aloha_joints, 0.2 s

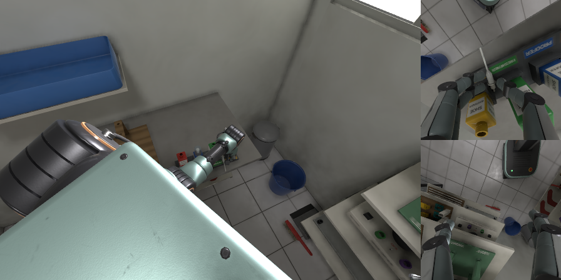R joints -6 77 124 76 -92 -57, 375 -404 368, 0 0 -100, 0 100 0, 126, tips 0 -75 146, 12 74 147, -12 74 147. L joints 14 1 68 -8 -80 -58, 499 282 68, 4 16 -99, -52 85 12, 19, tips 0 19 146, 12 -18 147, -12 -17 147. Torso joints 925. Base. Head 40 55. Camera 108 45 875, 44 37 -82, 64 -77 0
[0.253, 0.017, 1.186, -0.144, -1.399, -1.007, 0.15, 0.000, 0.019, 0.146, 0.012, -0.018, 0.147, -0.012, -0.017, 0.147, -0.109, 1.350, 2.161, 1.327, -1.602, -0.997, 1.00, 0.000, -0.075, 0.146, 0.012, 0.074, 0.147, -0.012, 0.074, 0.147, 0.925, 0.000, 0.000, 0.000, 0.696, 0.961]

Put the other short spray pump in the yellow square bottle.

[0.232, 0.027, 1.186, -0.115, -1.341, -0.979, 0.15, 0.000, 0.019, 0.146, 0.012, -0.018, 0.147, -0.012, -0.018, 0.147, -0.110, 1.351, 2.162, 1.328, -1.600, -0.996, 1.00, 0.000, -0.075, 0.146, 0.012, 0.074, 0.147, -0.012, 0.074, 0.147, 0.925, 0.000, 0.000, 0.000, 0.694, 0.961]
